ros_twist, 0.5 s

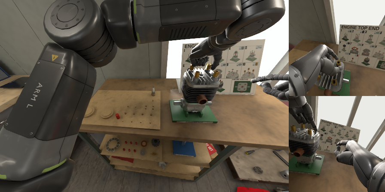R 528 -193 179, 29 49 -82, 92 9 38, 0, tips 33 78 94, 29 110 121, 5 40 64, -10 38 59, -22 37 55. L 606 -26 241, 39 -31 -87, -63 -78 0, 15, tips 15 -26 125, 15 -68 126, 7 -43 74, -10 -40 66, -21 -39 59. Base. Head 25 30. Camera 169 36 409, 68 37 -64, 41 -91 -8

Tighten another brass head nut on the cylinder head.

right_twist: {linear: {x: 0.000, y: 0.000, z: 0.000}, angular: {x: 0.00, y: 0.00, z: 0.00}}
right_gripper: {position: 0.000}
right_thumb: {thumb_x: 0.000, thumb_y: 0.000, thumb_z: 0.000}
right_index: {index_x: 0.000, index_y: 0.000, index_z: 0.000}
right_middle: {middle_x: 0.000, middle_y: 0.000, middle_z: 0.000}
right_ring: {ring_x: 0.000, ring_y: 0.000, ring_z: 0.000}
right_little: {little_x: 0.000, little_y: 0.000, little_z: 0.000}
left_twist: {linear: {x: 0.000, y: 0.000, z: 0.000}, angular: {x: 0.00, y: 0.00, z: 0.00}}
left_gripper: {position: 0.004}
left_thumb: {thumb_x: 0.000, thumb_y: -0.015, thumb_z: 0.000}
left_index: {index_x: 0.001, index_y: 0.017, index_z: 0.000}
left_middle: {middle_x: 0.000, middle_y: 0.000, middle_z: 0.000}
left_ring: {ring_x: 0.000, ring_y: 0.000, ring_z: 0.000}
left_little: {little_x: 0.000, little_y: 0.000, little_z: 0.000}
cmd_vel: {linear: {x: 0.000, y: 0.000}, angular: {z: 0.000}}
head: {pan: 0.00, tilt: 0.00}
